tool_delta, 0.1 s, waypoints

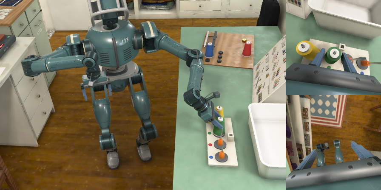R -288 958 1191, 0 100 0, -97 0 -23, 110. L 294 1071 1078, 65 76 -7, -11 1 -99, 54. Base. Camera 1168, -4 63 77, 100 7 0

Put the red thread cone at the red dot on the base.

R500500500 L500500498500499500500 B500500500
